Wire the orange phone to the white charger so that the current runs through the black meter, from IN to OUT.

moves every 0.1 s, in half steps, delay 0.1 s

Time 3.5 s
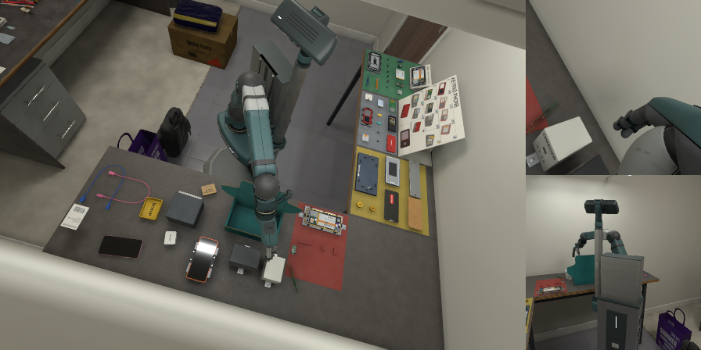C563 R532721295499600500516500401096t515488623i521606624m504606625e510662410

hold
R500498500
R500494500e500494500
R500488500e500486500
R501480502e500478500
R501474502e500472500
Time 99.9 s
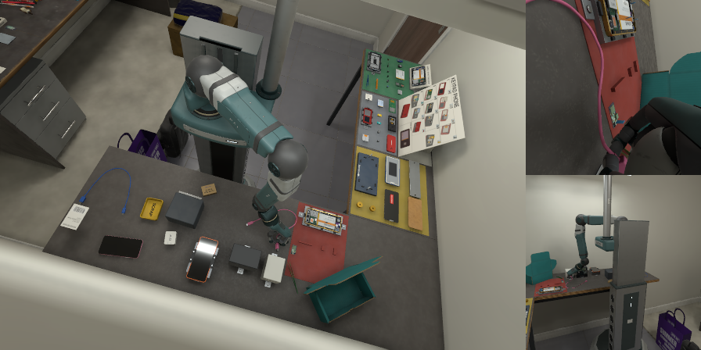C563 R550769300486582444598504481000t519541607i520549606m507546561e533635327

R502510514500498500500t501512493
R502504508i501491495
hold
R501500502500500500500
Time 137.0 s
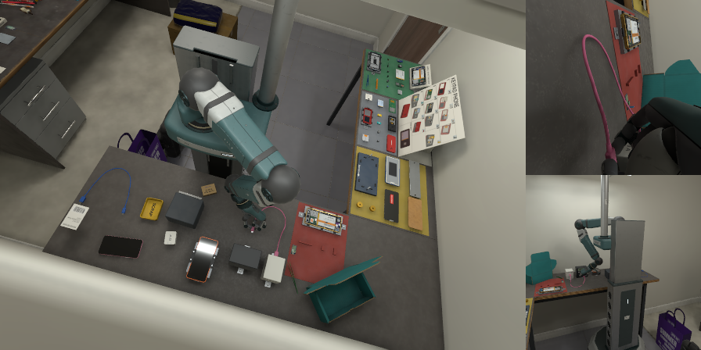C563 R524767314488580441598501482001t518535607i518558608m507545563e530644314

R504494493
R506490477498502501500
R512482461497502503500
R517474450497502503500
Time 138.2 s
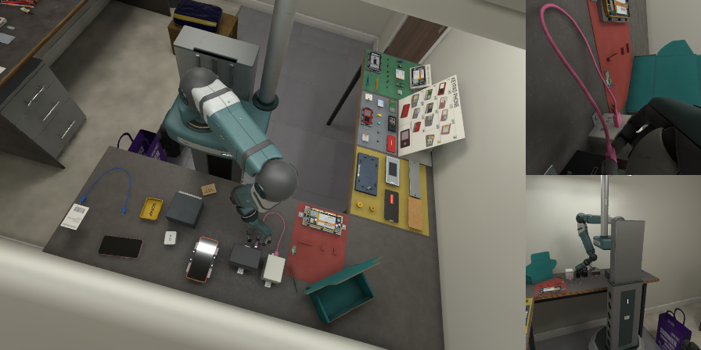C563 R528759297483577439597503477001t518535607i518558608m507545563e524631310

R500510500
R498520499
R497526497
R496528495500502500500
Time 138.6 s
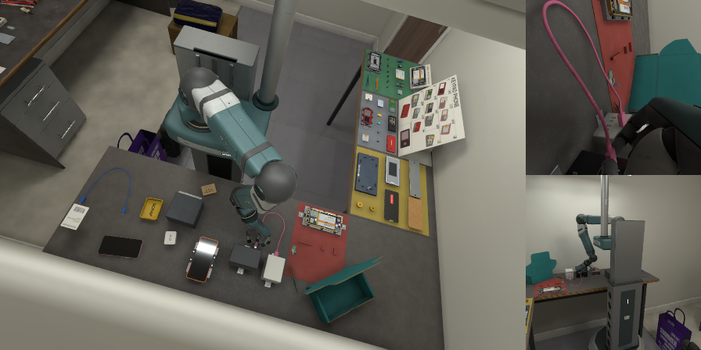C563 R527762297483577439597503477001t518535607i518558608m507545563e524633310

R496520495
R497510497
hold
hold
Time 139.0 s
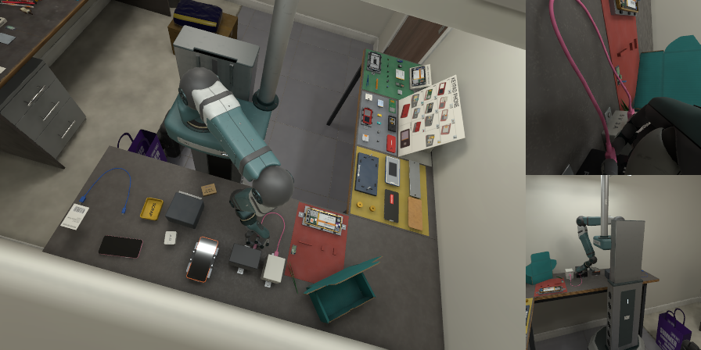C563 R527766296482577439597503476001t518535607i518558608m507545563e523638309

hold
R502500499
R501500498
R501500496
R501500496
R501502496
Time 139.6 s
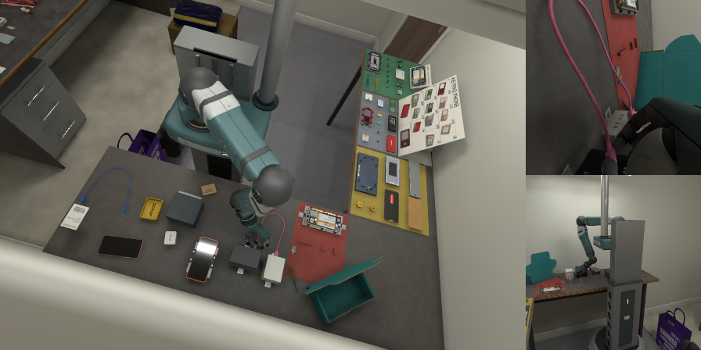C563 R527766295482577439597503476001t518535607i518558608m507545563e523637309

R501502496
R501500496
R499500496500502500500
R499500496
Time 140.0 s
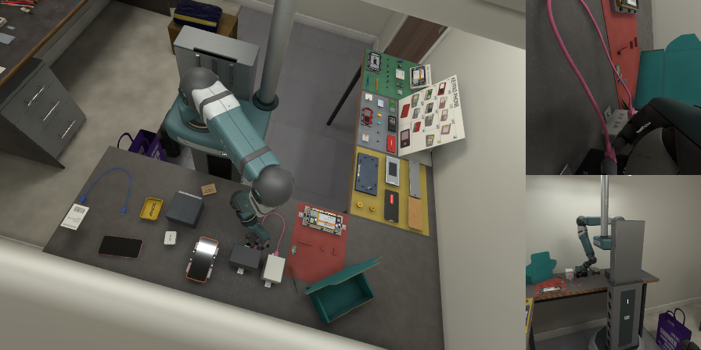C563 R527766295482577439597503475001t519535607i518558608m507545563e523637309

R499500496
hold
R499500496
hold
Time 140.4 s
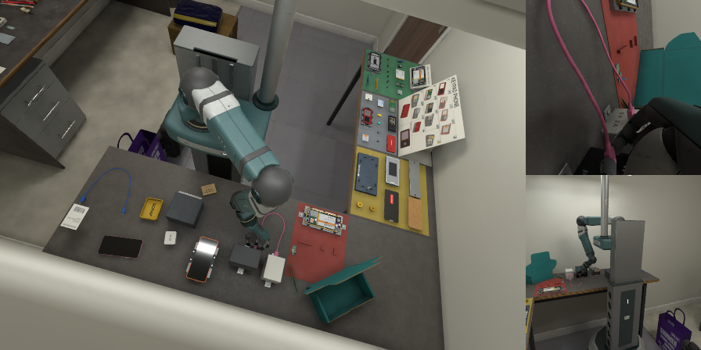C563 R527766294482577439597503475001t519535607i518558607m507545563e523637309

R501500496
hold
Ri505479485
hold
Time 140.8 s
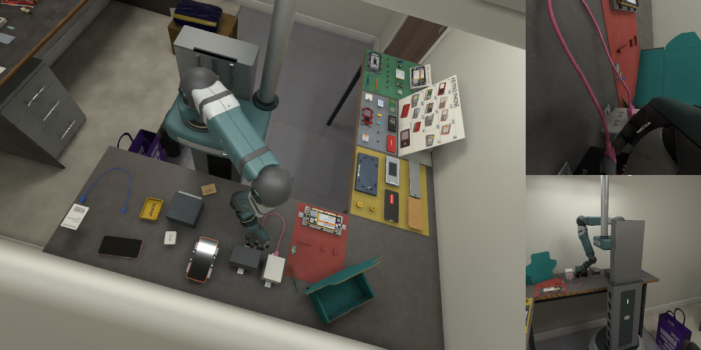C563 R527766294482577439597503475001t520535607i518558607m507545563e523637309

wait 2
R501500498501498504500
R501500498500494508500
R499502498501492512500
R499502496503492512500
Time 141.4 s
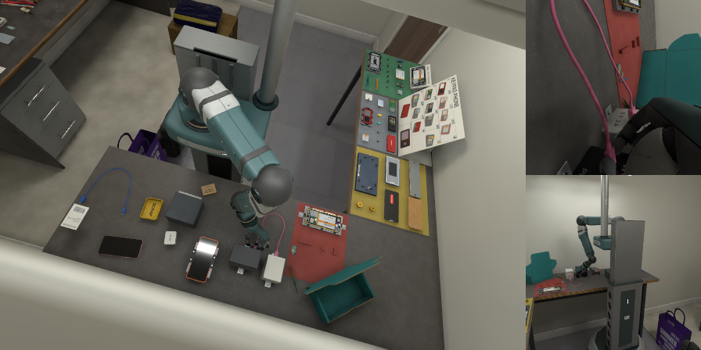C563 R527766294480577439597507478001t520535607i518557607m507545563e523636309

hold
R499500496501498502500
R501500496
R502500493
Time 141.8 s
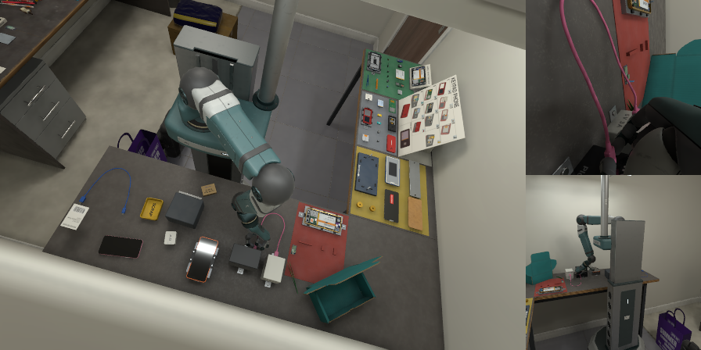C563 R527766294479576439597512481001t520535607i518558608m507545563e523634309

hold
R498500494
hold
R501502496
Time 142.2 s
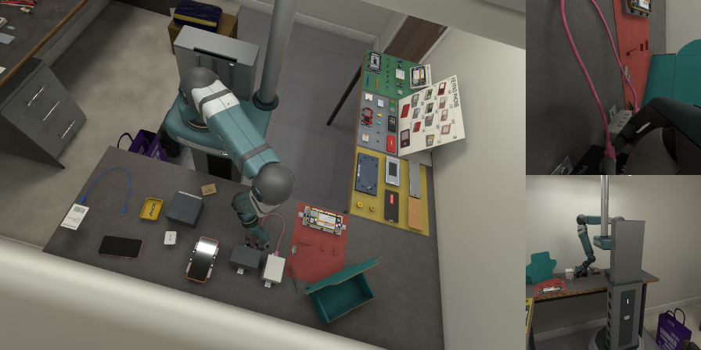C563 R527766294478576439597512481001t520535607i518558608m507545563e523634309

hold
hold
R503500495
R502500493
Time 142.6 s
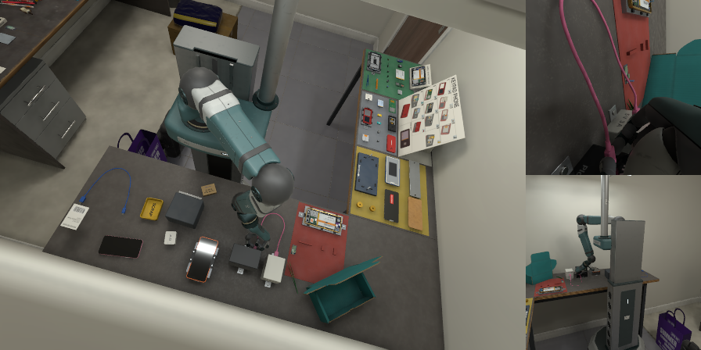C563 R527766294478576439597512481001t520535607i518558608m507545563e523634309

Rt499521486i505479484
hold
hold
R500500494
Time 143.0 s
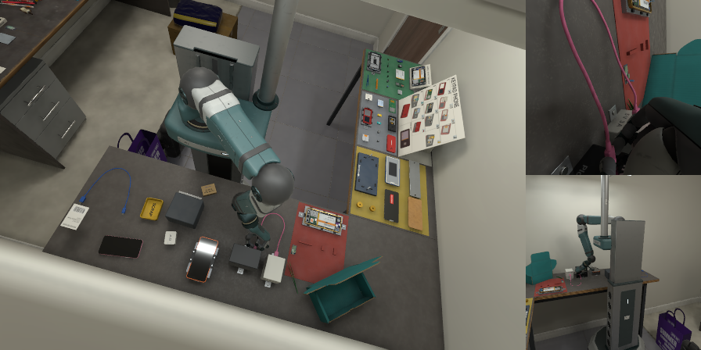C563 R527766294478576439597512481001t520535607i518558608m507545563e523634309

R500500492500502500500
R502502491
hold
hold
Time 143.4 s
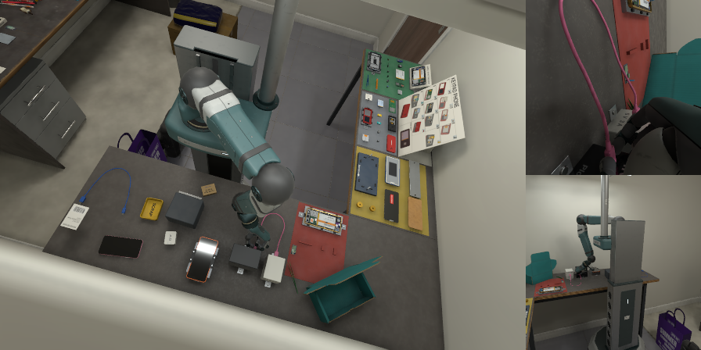C563 R527766294478576439597512480001t520535606i519558608m507545563e523634309

hold
hold
R504500491
R505502488
hold
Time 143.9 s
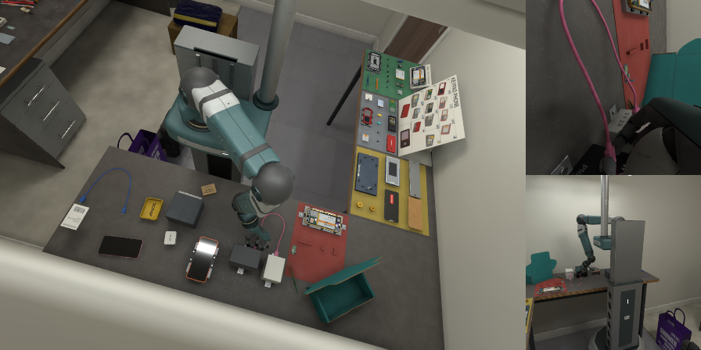C563 R527766294478576439597512480001t520535606i519558608m507545563e523634309

R505502488
R504500491
hold
hold
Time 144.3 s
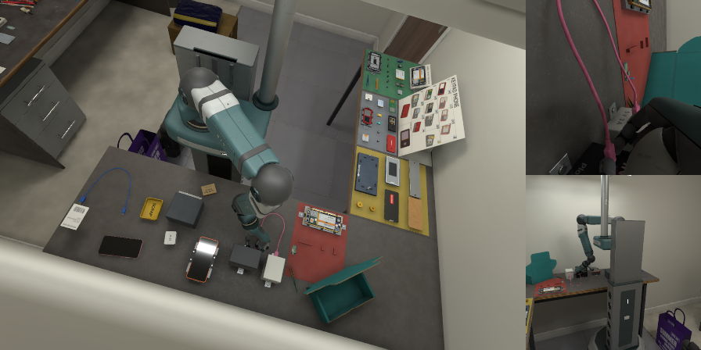C563 R527766292478576439597512480002t520534607i519557607m507545563e522634309

R503500495
R501500498t498517489i503484489
Rt499506497i501494497
Rt500499500i500501500
Rt500496501i499503500
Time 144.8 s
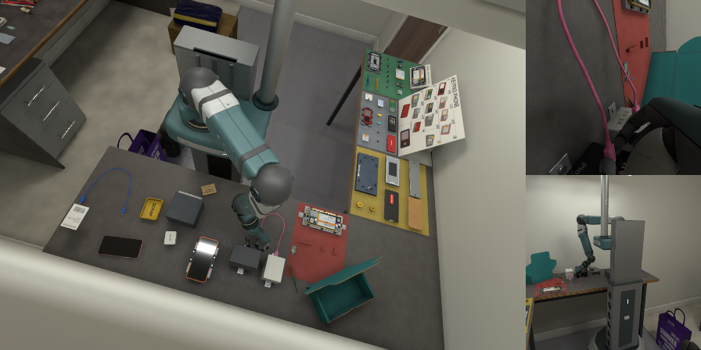C563 R527766292478576439597512480002t520534607i519557607m507545563e522634309

Rt500495501i499505500
hold
R501500502500500500500t500498499i500503500m500500501
Rt499500499i500502500m500499505
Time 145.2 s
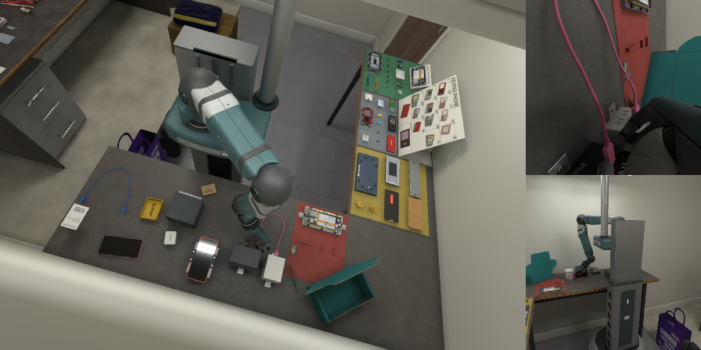C563 R527766292478576439597512480008t520529608i518561607m507545563e522634309

Rt498501499m500499506
Rm500500506
Rm500500506
Rm500500505
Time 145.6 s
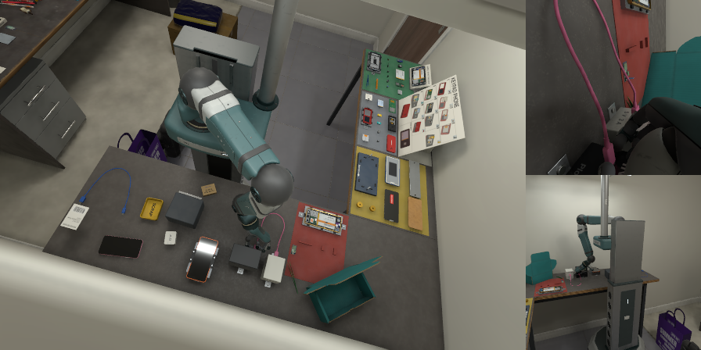C563 R527766292478576439597512480009t519530607i518563607m507544568e522634309

Rm500499504
R501500502
R503498512500498500500
R505496524500494500500
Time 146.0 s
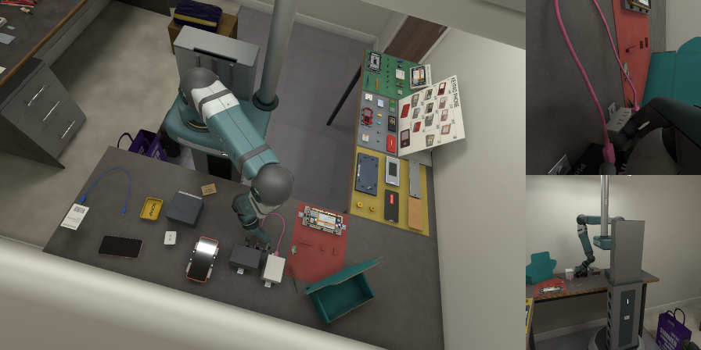C563 R527766292478576439597512480008t518530606i518563607m507543574e522634309

R506498529500494500500
R506500527500494500500
R503502518500496500500
hold
